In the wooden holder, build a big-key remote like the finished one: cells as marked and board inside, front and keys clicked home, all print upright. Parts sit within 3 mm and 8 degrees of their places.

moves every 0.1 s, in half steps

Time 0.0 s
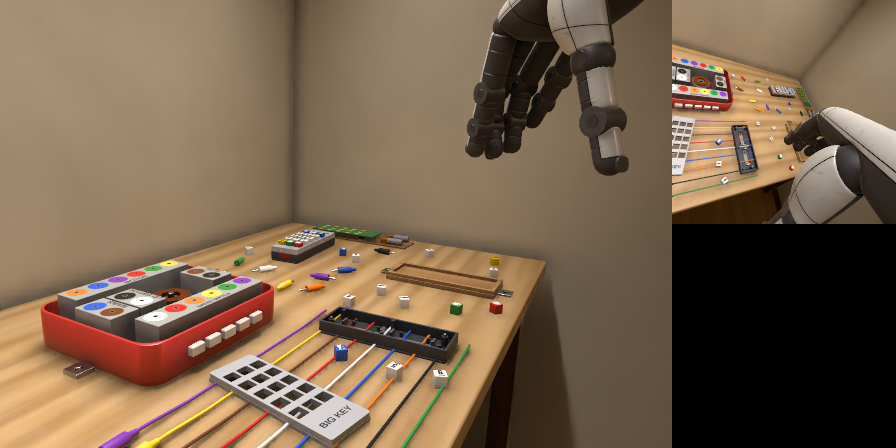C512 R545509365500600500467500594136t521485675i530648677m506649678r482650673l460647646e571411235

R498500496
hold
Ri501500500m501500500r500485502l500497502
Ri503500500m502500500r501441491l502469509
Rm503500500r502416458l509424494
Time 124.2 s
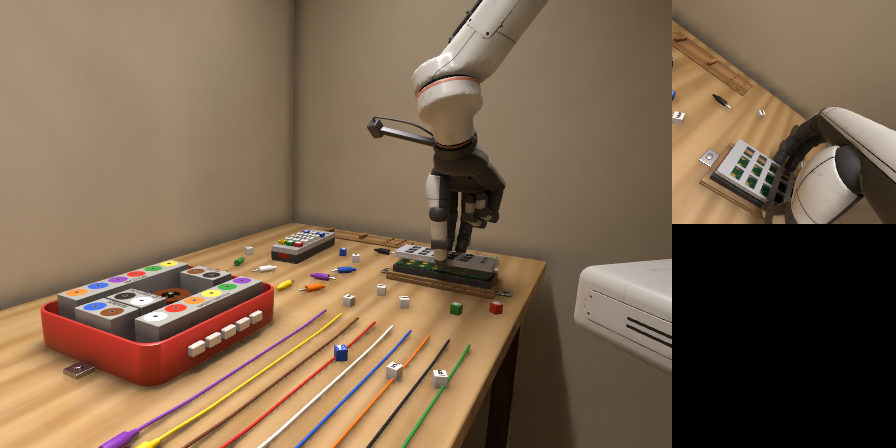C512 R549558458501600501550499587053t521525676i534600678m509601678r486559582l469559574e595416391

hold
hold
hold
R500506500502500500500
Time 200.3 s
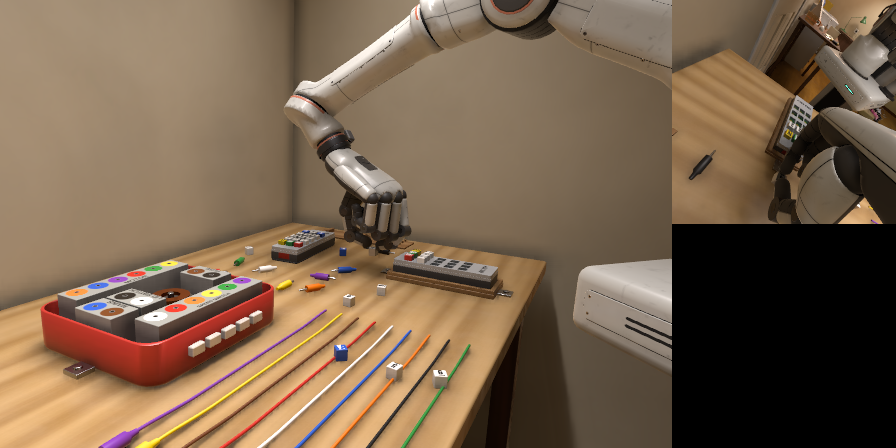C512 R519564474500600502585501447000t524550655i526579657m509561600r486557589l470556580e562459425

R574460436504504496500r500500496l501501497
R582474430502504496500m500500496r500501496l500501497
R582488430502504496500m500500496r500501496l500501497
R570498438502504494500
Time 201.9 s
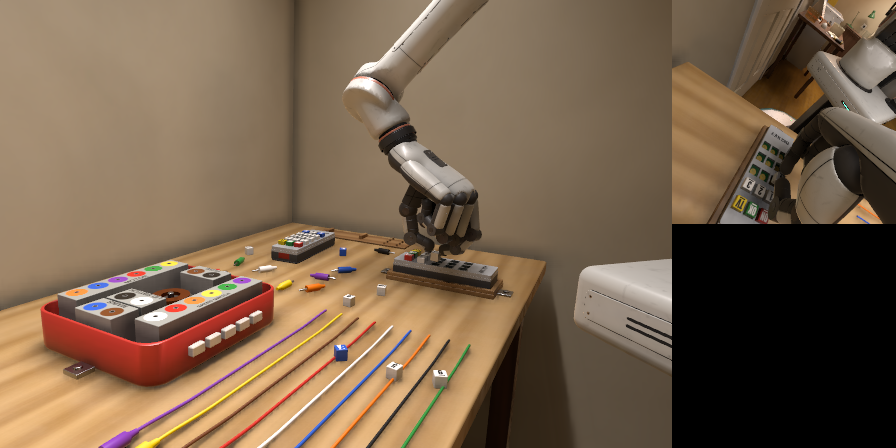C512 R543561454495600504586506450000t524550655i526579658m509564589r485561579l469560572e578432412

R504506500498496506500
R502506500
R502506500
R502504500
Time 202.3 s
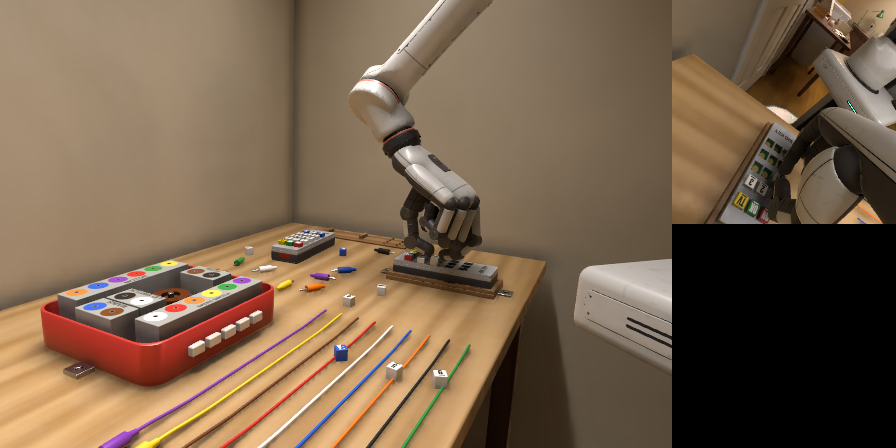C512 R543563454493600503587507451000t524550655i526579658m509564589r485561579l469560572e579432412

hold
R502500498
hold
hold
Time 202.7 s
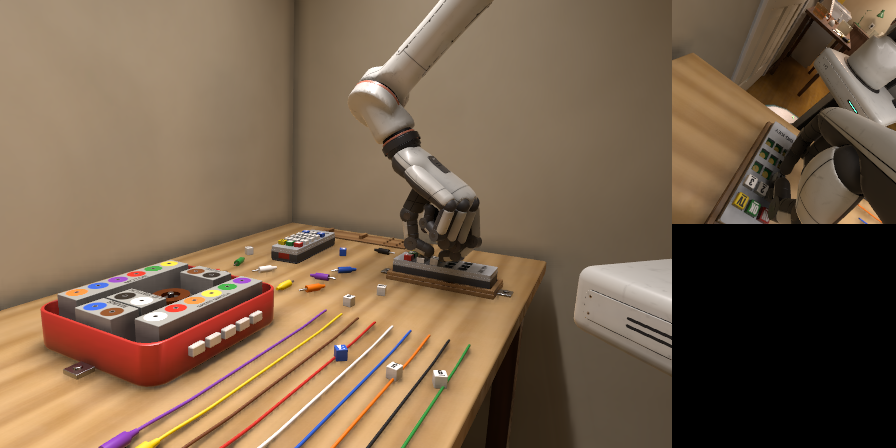C512 R543563454493600503587508451000t524550655i526579658m509564589r485561579l469560572e578432412

hold
Rt501506497i501495497
R502500500t500499500i500501500
hold
R504496498t500498500i500502500
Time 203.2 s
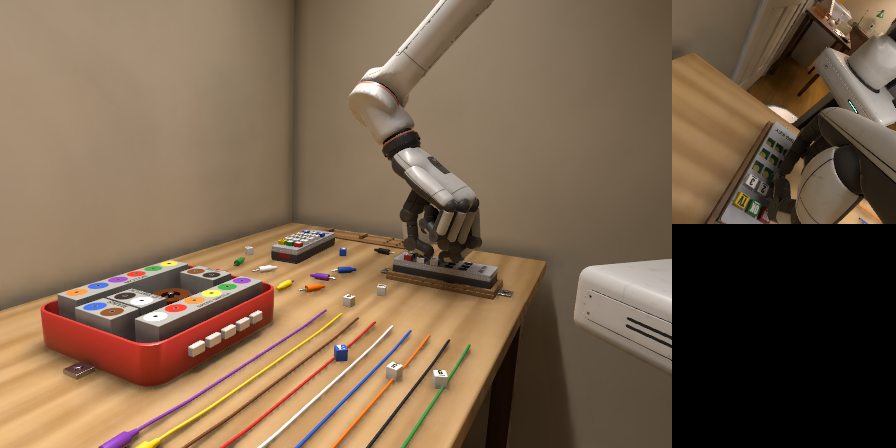C512 R543563454493600503587507451001t524550655i526580657m509564589r485561579l469560572e578432412

R504490498t500496500i499505500m500499502r500499502l500499502
R502486498t500492500i499510500m500499508r500500505l500500504
R502488498t500494499i499509499m500497511r500499506l500498505
R500490494500496500500t500497499m500498510r501495506l502497508
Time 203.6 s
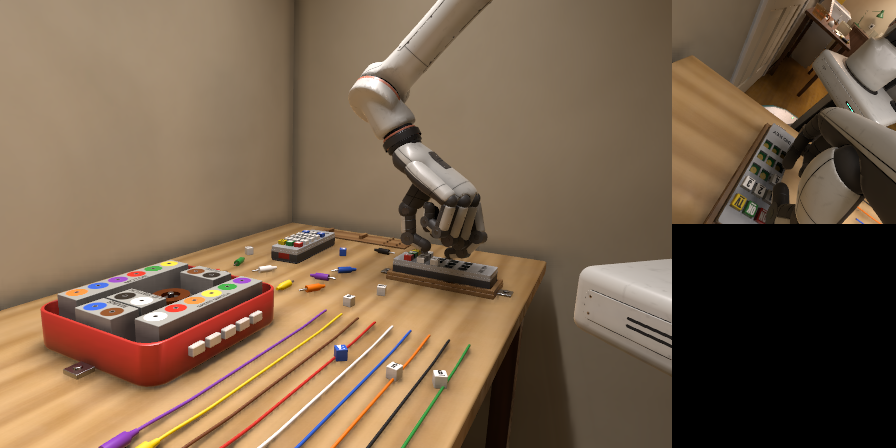C512 R543561454493600503587508452011t524543655i525590657m509561599r485560585l468558577e579431411

R494494474500486500500m500500508r501496506l501498505
R486496448500474498500t500501500r500499506l500500504
R474498416500458498500r500501505l500500502
R466498392500446498500i500499500m499500502r500500503l501500502
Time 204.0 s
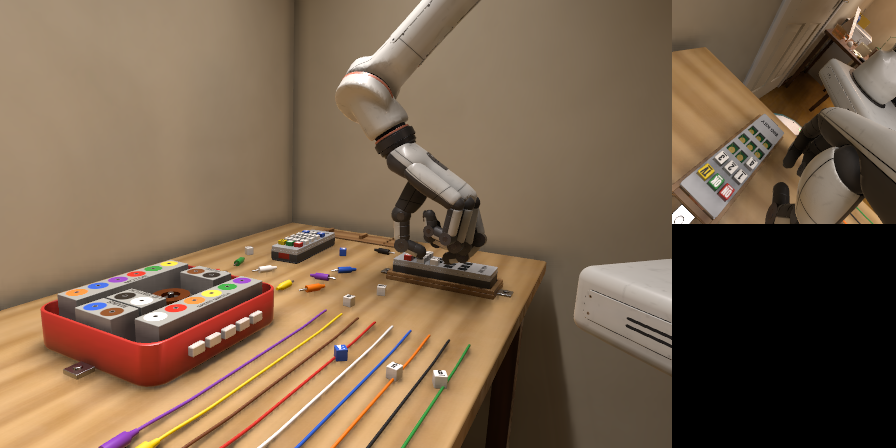C512 R538561440493600501596507475011t524543654i525591657m509562604r486557592l469557582e578429404

R464498380500440496500r500500502
R464498376500438496500l501499501
R464498378500438496500l500499501
R464498376500438496500l500499501
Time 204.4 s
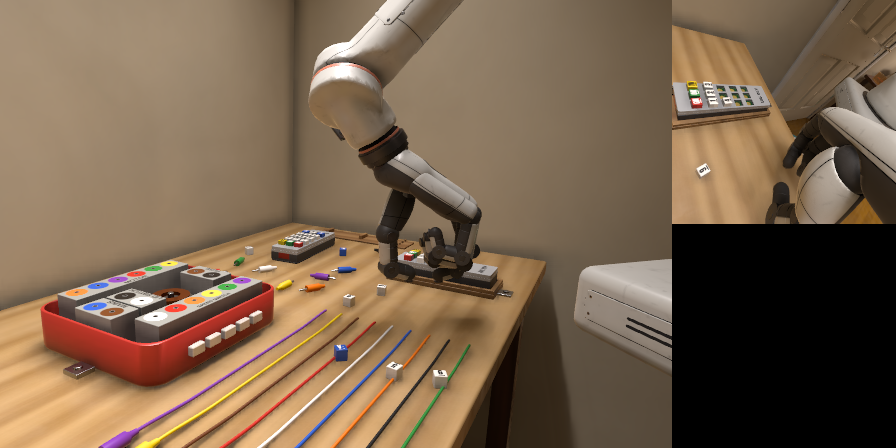C512 R530561413497600500598503522011t524543654i525590657m508561605r486557593l470556584e575425387

R462500374500438498500
R462500374500438498500
R464506378500440498500
R466514382500442498500
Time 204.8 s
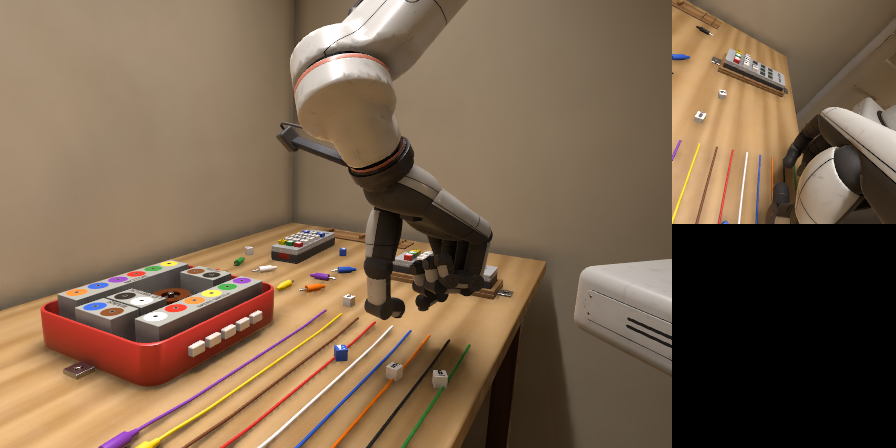C512 R522562386500600501577500564011t524544654i525590657m508561605r486557593l469555584e574425371

R472528406498452500500
R480536434498466500500
R490534468498484500500
R496526490498494502500
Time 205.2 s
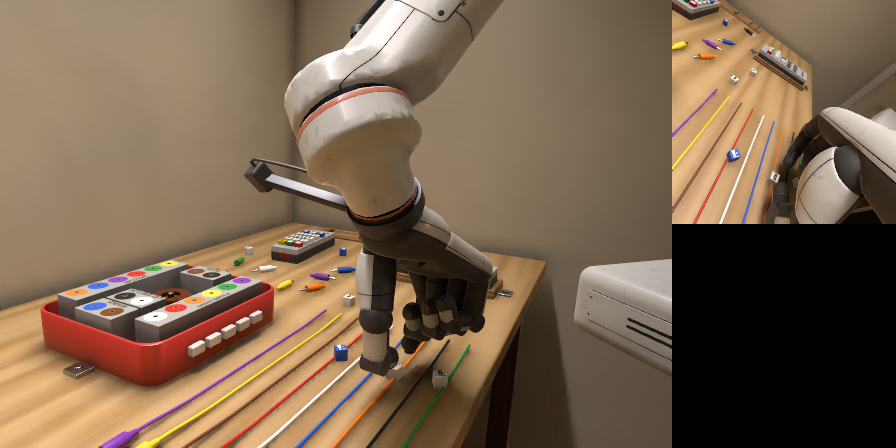C512 R518569373501600501561498579011t524544654i525590657m508561605r486557593l469555584e570429361

R500512504
R500502504
hold
hold
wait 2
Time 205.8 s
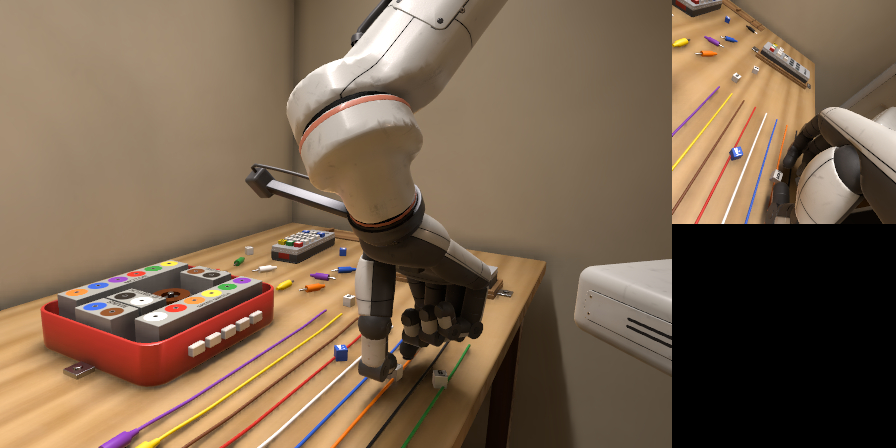C512 R518570373500600500561500579011t524544654i525590657m508561605r486557593l469555584e570429361

R502500504
hold
hold
hold
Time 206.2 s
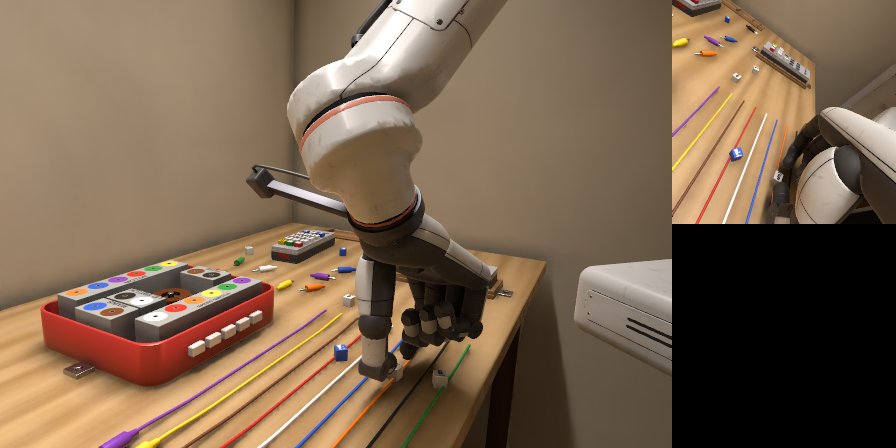C512 R518570374500600500561500579011t524544654i525590657m508561605r486557593l469555584e570429361

R500502504t500504500i500495500
R500506506
R502506506t500504500i500495500
R502504504500498500500t500503500i501494499
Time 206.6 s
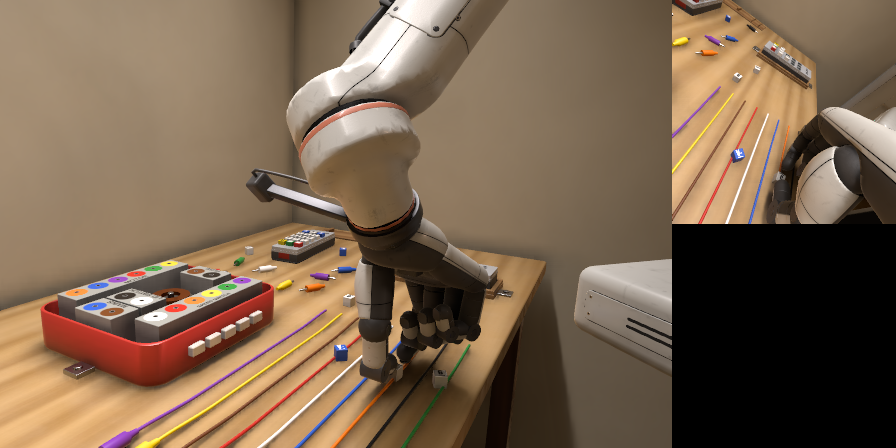C512 R518571375500600500561500579005t524547654i525586657m508561605r486557593l469555584e569430361

hold
Rt500502500i501494500
R502498500t500503500i500495500
Rt500503500i500495500
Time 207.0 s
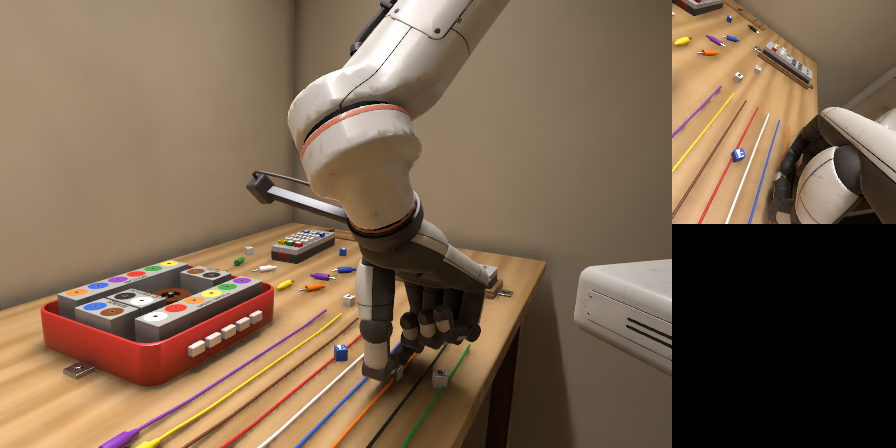C512 R518572375500600500560500580000t524550655i526580657m508561605r486557593l469555584e569430361

Rt500504500i500495500
R502496502t500501499i500497498
R504486506500504500500t501505497i501494496m500501497r500500497l501500498
R506472518500510500500t501509495i502490494m500500495r500500496l501501496
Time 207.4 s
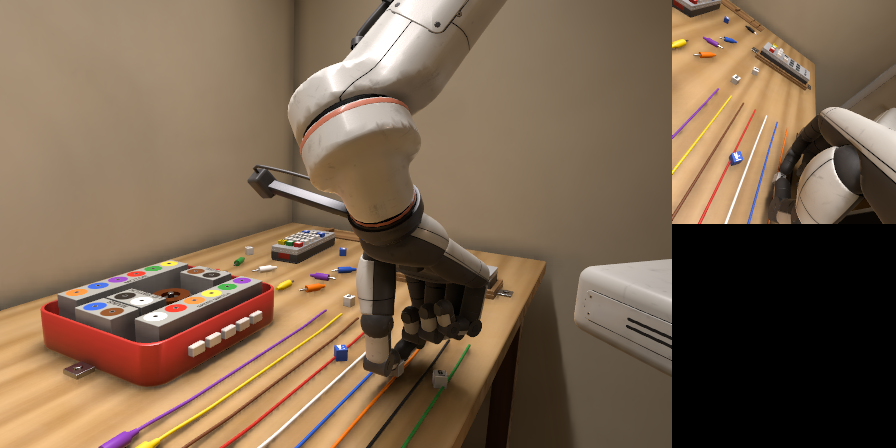C512 R519569376500600500562500578000t524550655i526579657m509562603r486557592l470556583e570429362

R516456546500522502500t502511494i502489494r500500496
R526448574500538502500t502512494m500500495r500500496l501501496
R534454598500552500500m500500496r500500496l501501497
R538468614500558500500m500500496r500501496l501501497
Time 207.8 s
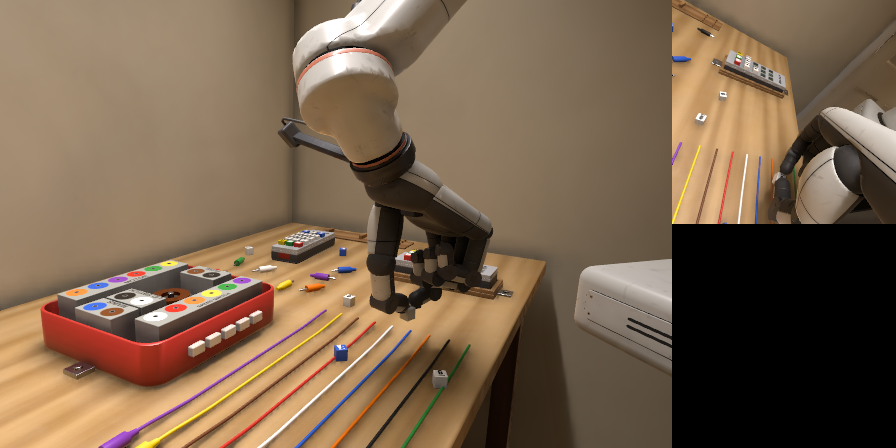C512 R524560393499600500583501556000t524550655i526579657m509562597r486557587l470557578e575425371

R540484622502562500500m500500496r500501496l500501497
R542494622502564500500m500500496r499501496l500501497
R542500620502562498500m500500496r499501496l500501497
R540500620504562498500m500500496r499501496l500501497
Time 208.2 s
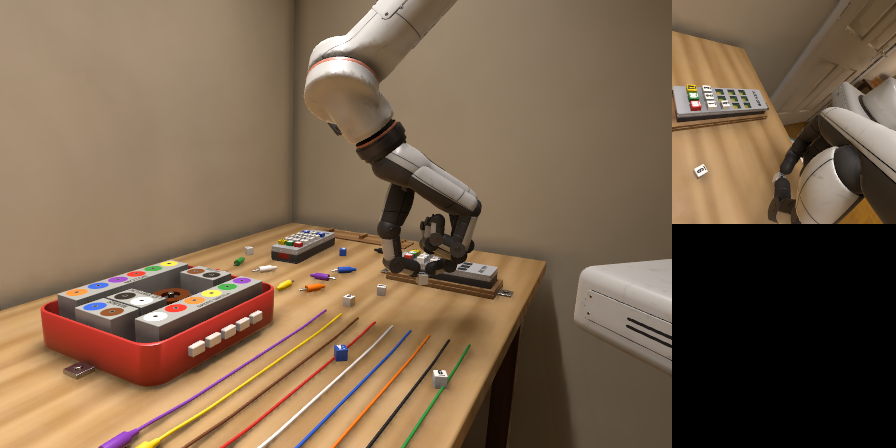C512 R532558419499600501599501512000t524550655i526579657m509562593r486558582l469559574e576425386

R540500618504562500500
R542500618504560500500m500502498r500502498l500501498
R542500618502560498500
R540500614502558498500
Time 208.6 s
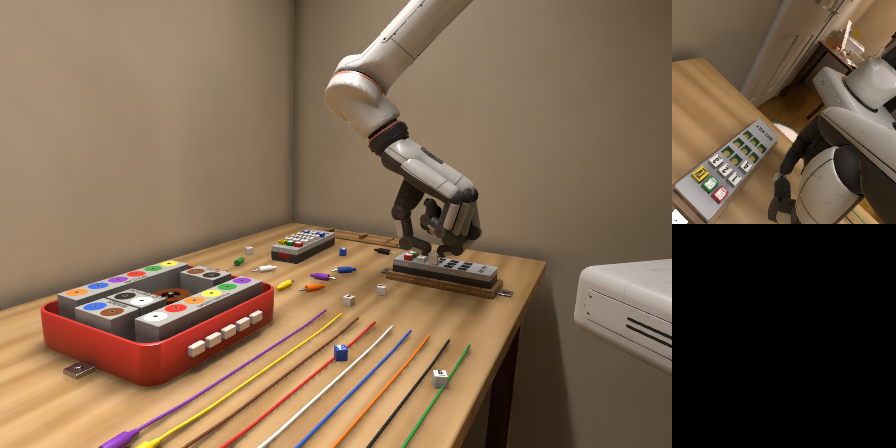C512 R541558445501600502594500465000t524550655i526579657m509563590r486560580l469560572e576430403

R532500594504548500500
R524498566504534500500
R514498538504518500500
R506498514502506500500
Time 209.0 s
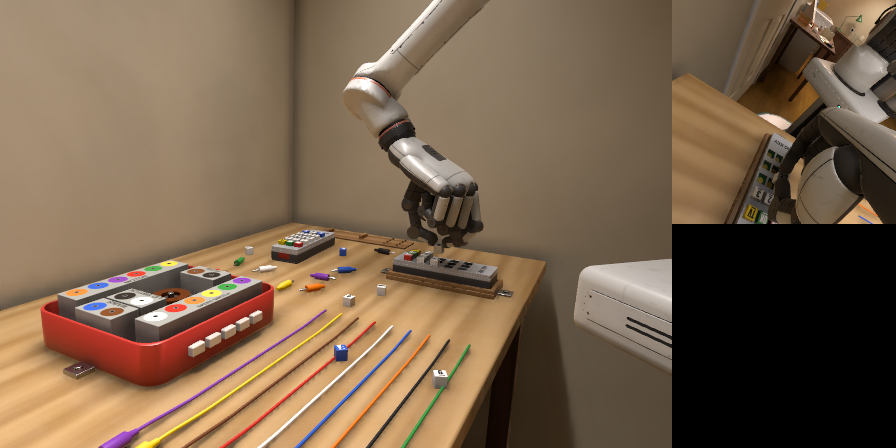C512 R545559458501600503584500445000t524550655i526579657m509564590r486560580l469560572e577434415

R502500500
R502502498
R502504498
R502502498502500500500
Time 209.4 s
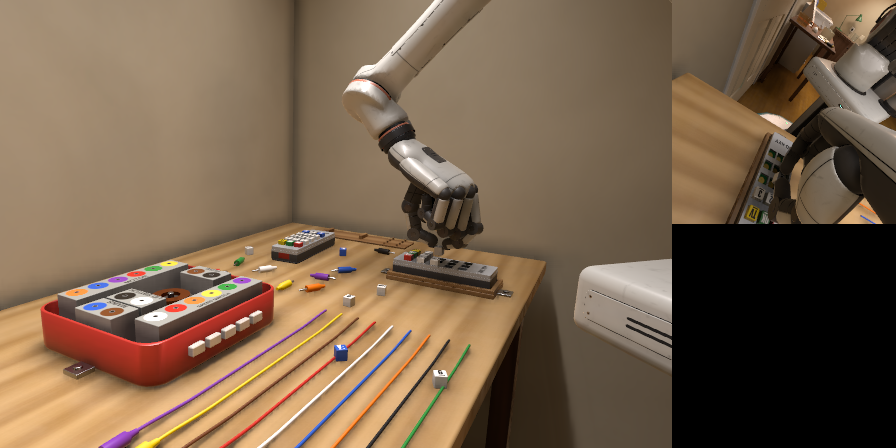C512 R545559458502600503584500445000t524550655i526579657m509564590r486560580l469560572e577435415

hold
hold
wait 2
R502498498
R502498496
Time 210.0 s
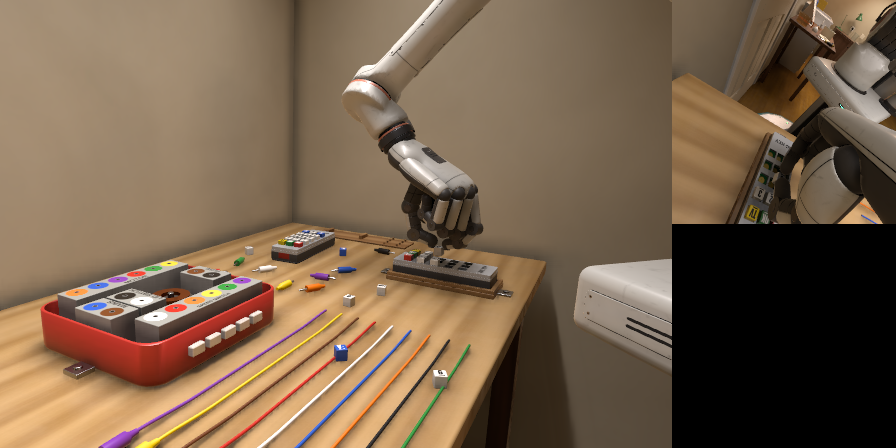C512 R545559458502600504584501445000t524550655i526579657m509564590r486560580l469560572e577435415

hold
hold
hold
R504504500498496508500
R504508500498492512500
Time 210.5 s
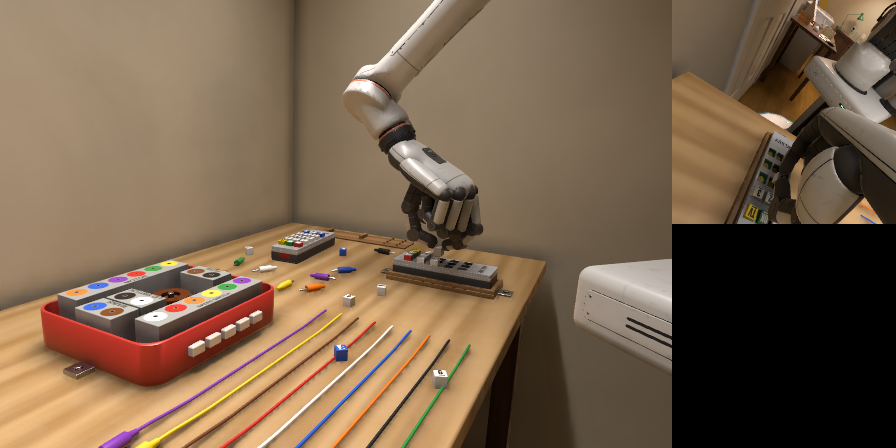C512 R545560458500600503584502446000t524550655i526579657m509564590r486560580l469560572e578434414

R506508500500492510500
R504508500500496508500
R502506502
R502504500
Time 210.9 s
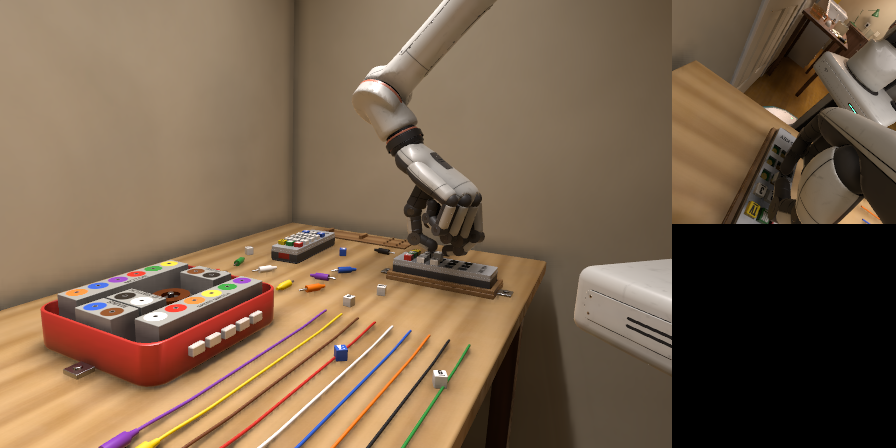C512 R545562458494600503586507449000t524550655i526579657m509564590r486560580l469560572e579433414

R502504498
R502504498
hold
hold
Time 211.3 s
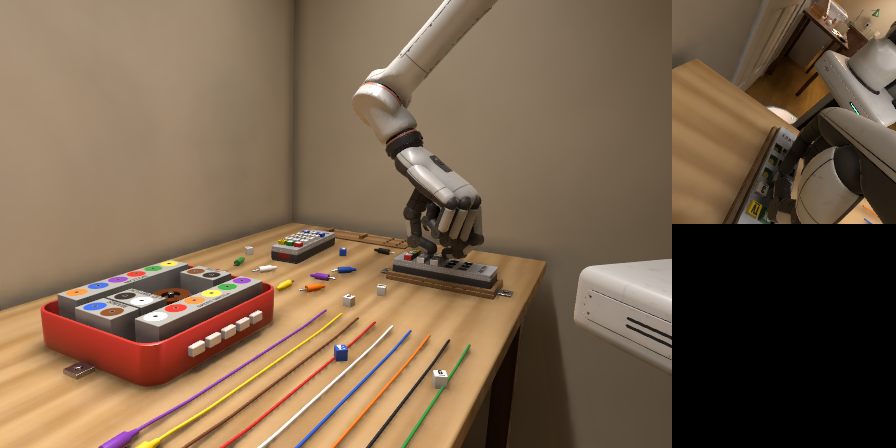C512 R545563458494600502586507449000t524550655i526579657m509564590r486560580l469560572e579433414

hold
Rt501507497i501494498
R504500500t500499500i500499500
R504498500i500501500
R502496498t500498500i500502499
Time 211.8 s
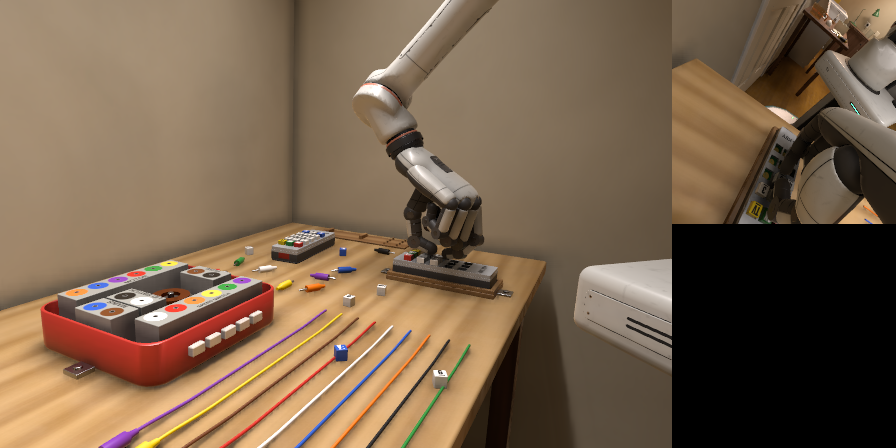C512 R545563458494600502586507449001t524549655i526579657m509564590r486560580l469560572e579433414

R502490498t500497500i500503500
R502486498t500493500i499509500m500499506r500497504l500499502
R502488498500498500500i499509500m500499508r500498509l501497507
R500492492t500497500m500500508r500500507l501498505
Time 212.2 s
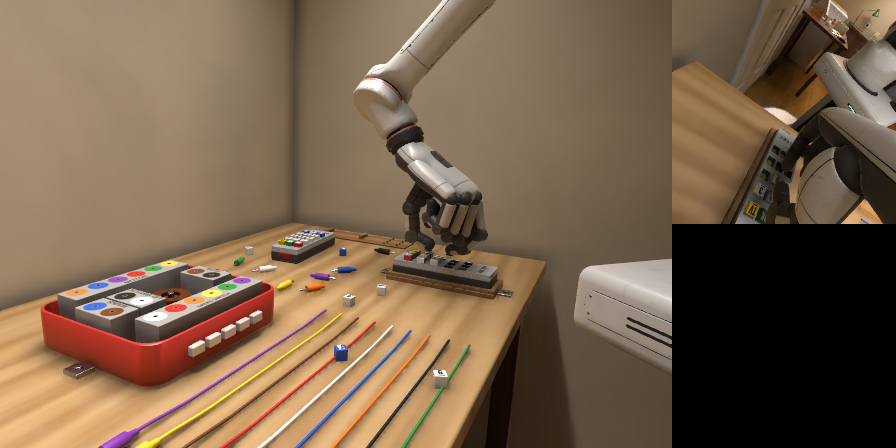C512 R545561458494600503586507449008t524545655i525585657m509563593r486558582l469559573e580432414

R496496468500494500500m500500508r500499504l501498508
R492496438500490498500m500499507r500500503l501499506
R484496404500486498500m500500503
R478498380500482498500m500500503r500501504l500500502
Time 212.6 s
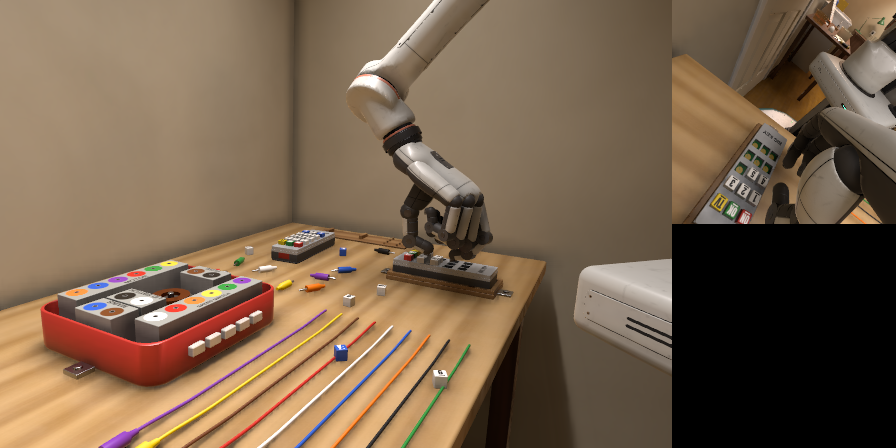C512 R543561445495600502589506456011t524543655i525590657m509562603r486558590l470556583e579429407

R476498370498478498500r500500503l500499502
R476498366498478498500r500500503
R476498368498480498500r500499502
R476498366496480496500
